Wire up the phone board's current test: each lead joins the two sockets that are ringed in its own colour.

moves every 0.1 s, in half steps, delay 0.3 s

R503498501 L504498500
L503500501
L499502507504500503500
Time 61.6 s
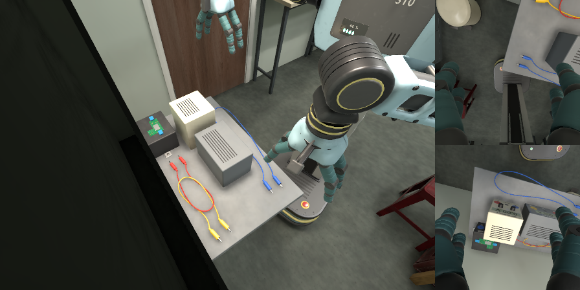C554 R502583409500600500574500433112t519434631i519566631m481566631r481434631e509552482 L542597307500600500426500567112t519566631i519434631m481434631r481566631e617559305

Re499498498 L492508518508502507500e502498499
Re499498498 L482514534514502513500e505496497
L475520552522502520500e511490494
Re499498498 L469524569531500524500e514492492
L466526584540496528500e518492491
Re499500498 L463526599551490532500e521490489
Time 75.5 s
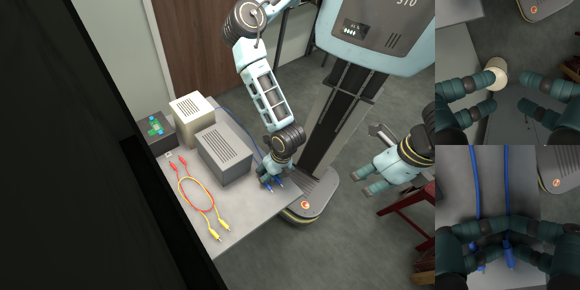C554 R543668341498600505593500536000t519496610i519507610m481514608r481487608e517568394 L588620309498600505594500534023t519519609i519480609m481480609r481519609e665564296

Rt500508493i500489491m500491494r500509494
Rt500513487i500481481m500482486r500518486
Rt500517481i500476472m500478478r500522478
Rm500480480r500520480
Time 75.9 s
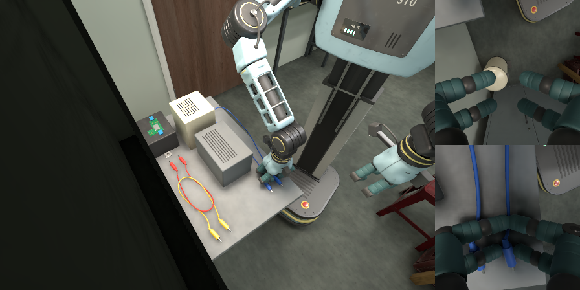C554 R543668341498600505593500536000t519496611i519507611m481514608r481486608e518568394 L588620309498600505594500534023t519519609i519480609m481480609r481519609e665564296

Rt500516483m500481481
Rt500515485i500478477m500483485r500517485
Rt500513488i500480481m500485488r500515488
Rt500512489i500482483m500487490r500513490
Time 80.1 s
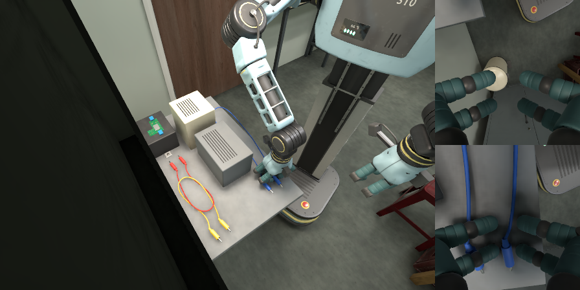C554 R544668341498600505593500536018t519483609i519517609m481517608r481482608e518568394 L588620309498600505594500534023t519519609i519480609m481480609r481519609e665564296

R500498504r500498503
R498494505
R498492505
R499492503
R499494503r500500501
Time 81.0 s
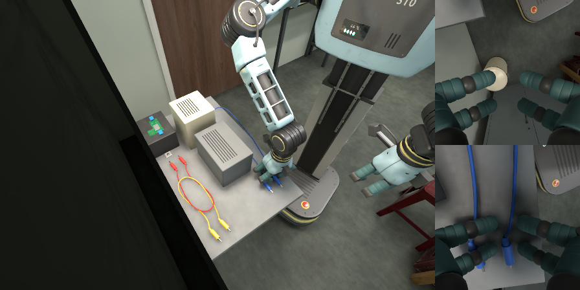C554 R543667341498600505593500536018t519483609i519517609m481519611r481480611e517567394 L588620309499600505594500534023t519519609i519480609m481480609r481519609e665564296

R499512503
hold
hold
hold
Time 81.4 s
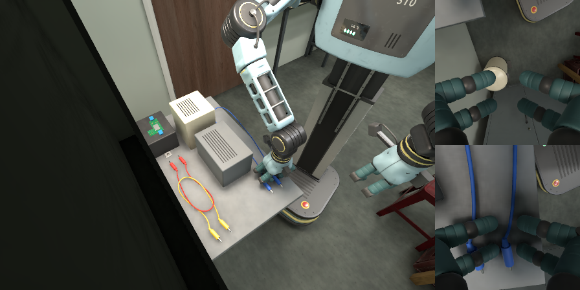C554 R544668341498600505593500536018t519483609i519517609m481517609r481483609e517567394 L588620309498600505594500534023t519519609i519480609m481480609r481519609e665564296

Rt500505500i500495500m500496502r500504502
hold
Rt500505500i500495500
Rt500505500i500495500m500497502r500503502
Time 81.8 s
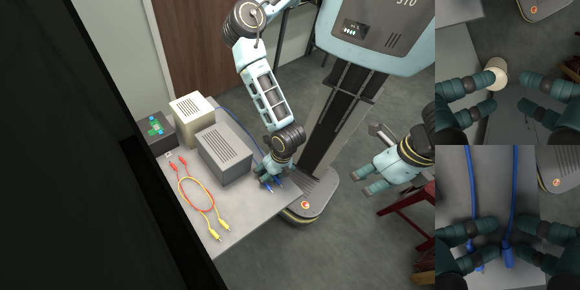C554 R544668341498600504593500536018t519483609i519517609m481517608r481483608e517568394 L588620309498600505594500534023t519519609i519480609m481480609r481519609e665564296

Rt500505500i500495500m500502501r500498501
Rt500505500i500495500
Rt500505500i500495500m500502501r500498501
Rt500505500i500495500
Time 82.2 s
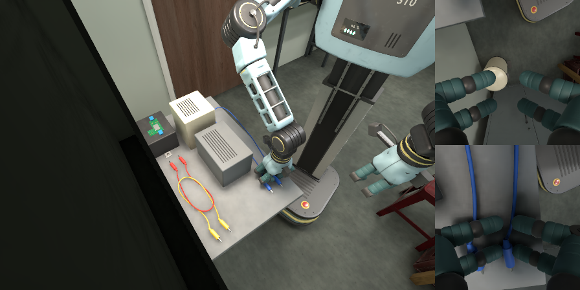C554 R544668341498600504593500536006t519489609i519511609m481513608r481487608e517568394 L588620309498600505594500534023t519519609i519480609m481480609r481519609e665564296

Rt500505500i500495500
Rt500505500i500495500
hold
Ri500494499
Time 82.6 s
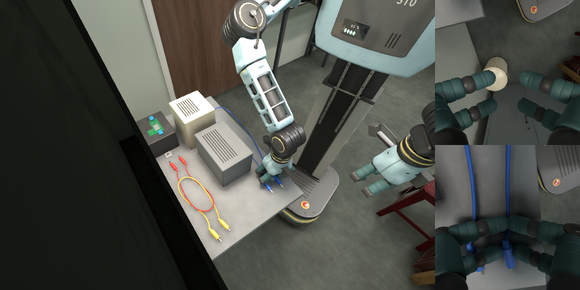C554 R543669341498600504593500536000t519495609i519507609m481513607r481487607e517568394 L588620309498600505594500534023t519519609i519480609m481480609r481519609e665564296

hold
Rt500507493i500489491m500491495r500509495
Rt500513487i500481481m500483486r500518486
Rt500517481i500476472m500478478r500522478
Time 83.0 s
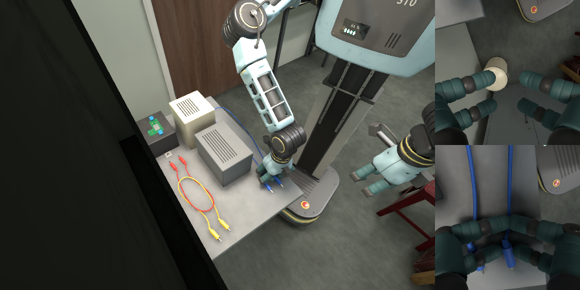C554 R543668341498600505593500536000t519496611i519507610m481514608r481486608e518568394 L588620309498600505594500534023t519519609i519480609m481480609r481519609e665564296

Rt500517483m500480480r500520480
Ri500477474r500519481
Rm500481482r500519482
Rt500515485i500478477m500482484r500517484
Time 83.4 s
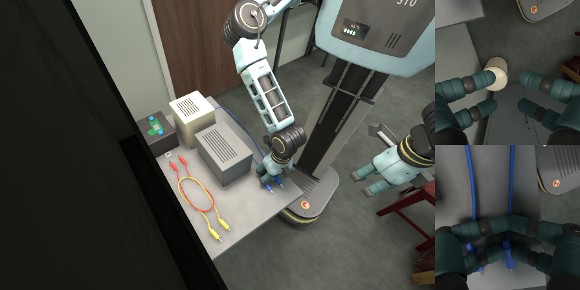C554 R544669341498600505593500536000t519496609i519506609m481510606r481490606e518568394 L588620309498600505594500534023t519519609i519480609m481480609r481519609e665564296

Rt500514487i500480480m500484487r500515487
Rt500513488i500481482m500486489r500514489
Rm500485488
Ri500481481m500485487r500515488
Rt500514489i500491501m500485489r500515489
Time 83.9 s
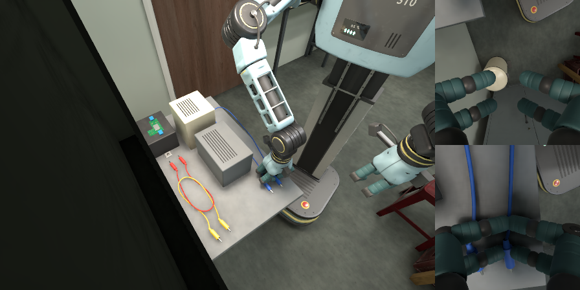C554 R544669341498600505593500536000t519496609i519506609m481510606r481490606e518568394 L588620309498600505594500534023t519519609i519480609m481480609r481519609e665564296

Ri500491500
Ri500488489
Rt500513488m500485488
hold
Ri500487489
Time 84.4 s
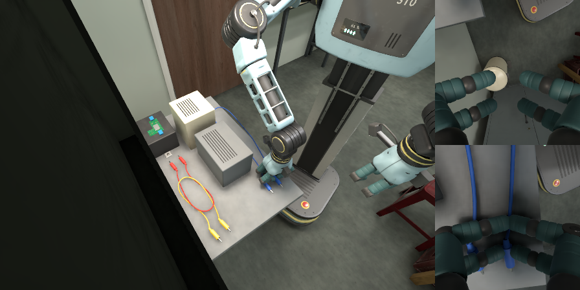C554 R543668341498600505593500536000t519497610i519507610m481510607r481490607e518568394 L588620309498600505594500534023t519519609i519480609m481480609r481519609e665564296

Ri500488490
hold
hold
hold
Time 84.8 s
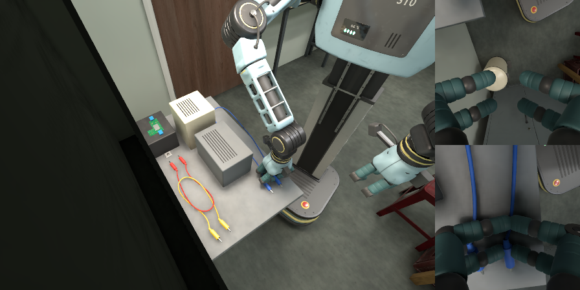C554 R543668341498600505593500536000t519498609i519509609m481510607r481490607e518568394 L588620309498600505594500534023t519519609i519480609m481480609r481519609e665564296

R501494506
R502476508 L497502504
R507442512 L482512512
R509404518498502501500 L461526525500498500500
R511374526497504499500 L431546541500496500500
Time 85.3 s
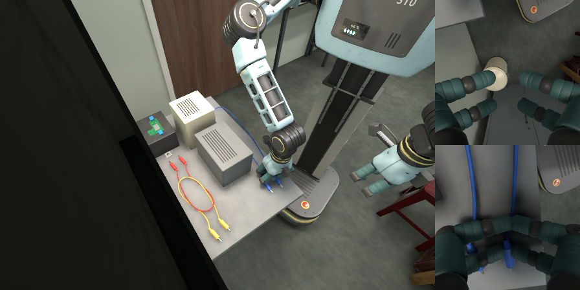C554 R543668341498600504593500536000t519498609i519509609m481510607r481490607e517568394 L588620309498600505594500534023t519519609i519480609m481480609r481519609e665564296

R507358535497508499500 L409564551
R492358549499512498500 L393576559498494501500
R474364566499518498500 L386580563
R454380584499524498500e452420605 L385582564499494503500e375540526
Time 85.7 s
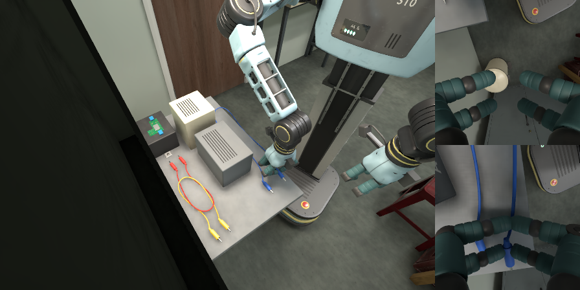C554 R545657343498600504594501535000t519498609i519509609m481511607r481490607e514560397 L583623311499600505594499535023t519519609i519480609m481480609r481519609e659565296

R439392594499528498500 L386582566499494503500
R429402601499532498500 L386582566499494503500
R424408604499532498500 L386582566499494503500
R424410604499532498500 L385582564499494503500
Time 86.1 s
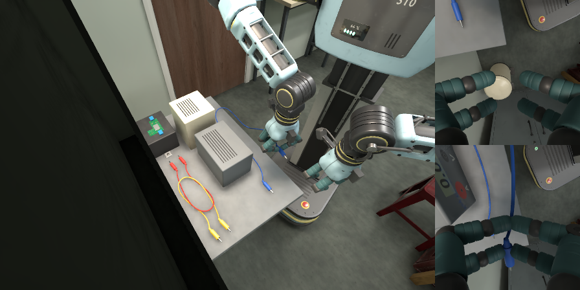C554 R542636351499600502596501528000t519498609i519509609m481511607r481490607e507546409 L566635319499600505593499537023t519519609i519480609m481480609r481519609e640572297

R424410604500534500500 L390580561
R423410602500534500500 L404568554497496504500
R427412600500532500500 L426554544497496504500
R437424586500528500500 L453534527
